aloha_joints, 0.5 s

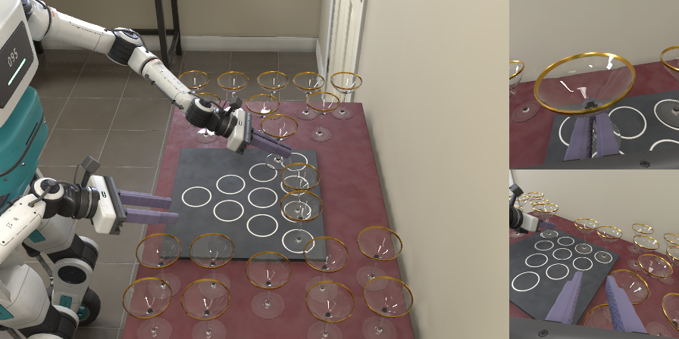R joints 55 68 -92 140 -8 -52 -99, 456 -148 193, 81 36 -47, 41 -91 0, 40. L joints 52 31 -78 73 -5 -40 -97, 721 198 82, 88 -2 -47, -2 -100 0, 7. Torso joints 377. Base. Camera 655 -996 1041, -1 76 -65, 100 2 0
[0.916, 0.539, -1.354, 1.277, -0.082, -0.704, -1.701, 0.05, 0.967, 1.180, -1.605, 2.445, -0.134, -0.903, -1.720, 0.31, 0.377, 0.000, 0.000, 0.000]

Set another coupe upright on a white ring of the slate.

[0.978, 0.418, -1.383, 1.096, -0.027, -0.586, -1.763, 0.00, 0.710, 1.077, -1.711, 2.470, -0.511, -1.020, -1.653, 0.31, 0.377, 0.000, 0.000, 0.000]
